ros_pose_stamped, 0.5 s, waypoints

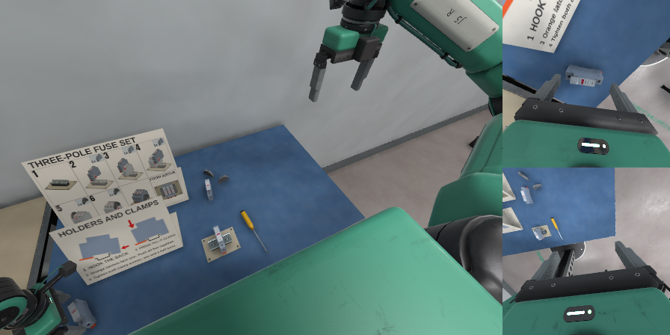R 436 -378 489, 0 0 -100, 0 -100 0, 110. L 347 392 70, -1 1 -100, -90 -43 1, 98. Base. Camera 123 -31 724, 58 -26 -77, -40 -92 0
right_pose: {position: {x: 0.4359, y: -0.3783, z: 0.4893}, orientation: {x: -1.000, y: 0.000, z: 0.001, w: 0.000}}
right_gripper: {position: 0.1100}
left_pose: {position: {x: 0.3475, y: 0.3915, z: 0.0703}, orientation: {x: 0.846, y: -0.534, z: -0.006, w: 0.001}}
left_gripper: {position: 0.0978}
base: {forward: 0.0000, left: 0.0000, turn_left: 0.000}

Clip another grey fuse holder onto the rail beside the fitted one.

right_pose: {position: {x: 0.4364, y: -0.3781, z: 0.4893}, orientation: {x: -1.000, y: 0.000, z: 0.001, w: 0.000}}
left_pose: {position: {x: 0.3512, y: 0.3933, z: 0.0306}, orientation: {x: 0.846, y: -0.534, z: -0.006, w: 0.000}}
base: {forward: 0.0001, left: -0.0001, turn_left: 0.000}
